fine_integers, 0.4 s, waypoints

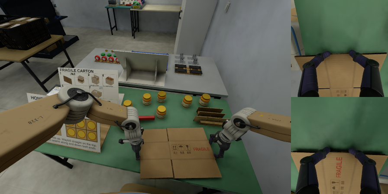R 410 -328 20, 0 0 -100, -99 -17 0, 50, tips 0 -34 146, 0 33 147. L 336 87 15, 1 -7 -100, 99 17 0, 50, tips 0 34 146, 0 -33 146. Base. Camera 96 10 717, 68 11 -72, 16 -99 0
41016,-32849,1969,-23990,20239,-32,4993,0,-3384,14614,0,3269,14665,33584,8723,1550,19904,23637,-674,4959,0,3352,14586,0,-3267,14611,0,0,0

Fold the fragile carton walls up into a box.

40883,-31882,3433,-23992,20184,38,5058,0,-3372,14645,0,3302,14697,33592,8274,1371,18557,22055,-2958,4998,0,3368,14588,0,-3291,14673,7,-5,0
